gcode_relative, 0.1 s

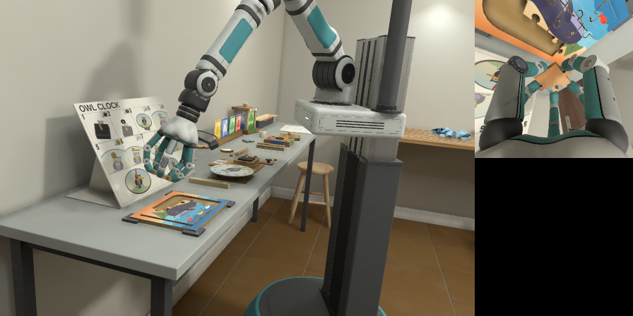R 581 370 108, 34 25 -91, 54 74 40, 52, tips 0 -31 146, 33 -11 146, 20 28 147, -21 29 146, -32 -11 147. Base. Camera 438 1346 388, -5 -97 -23, -100 3 6

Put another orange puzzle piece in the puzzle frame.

G91 G1 X-0.6 Y0.1 Z-5.7 A-3.7 B0.6 C7.1 S36.6
